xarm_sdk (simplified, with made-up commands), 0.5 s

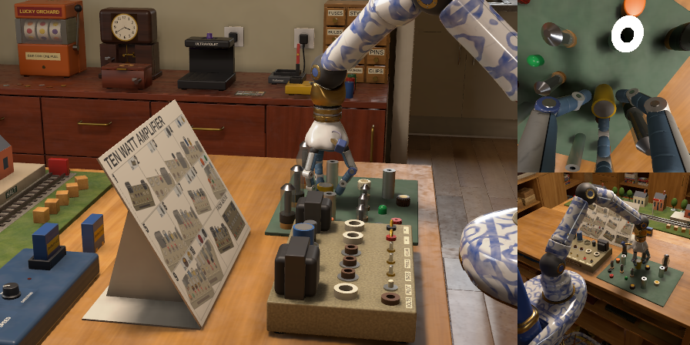R 500 -204 55, 0 0 -100, 99 -10 0, 42, tips 0 -29 146, 25 14 147, -25 14 146. Base. Camera 341 1435 594, 17 -94 -30, -98 -18 0
arm.set_servo_cartesian([500.4, -204.2, 54.6, 179.9, 0.0, 84.0])
arm.set_gripper_position(250)
arm.move_thumb(0.0, -29.0, 146.4)
arm.move_index(24.9, 14.3, 146.9)
arm.move_middle(-25.0, 14.3, 146.3)
base.move(0.0, 0.0, 0.0)

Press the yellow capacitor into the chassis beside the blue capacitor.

arm.set_servo_cartesian([500.7, -204.2, 52.7, 179.8, 0.0, 84.1])
arm.set_gripper_position(102)
arm.move_thumb(0.0, -20.1, 145.5)
arm.move_index(17.0, 9.6, 146.4)
arm.move_middle(-17.2, 10.0, 145.4)
base.move(0.2, 0.0, 0.0)
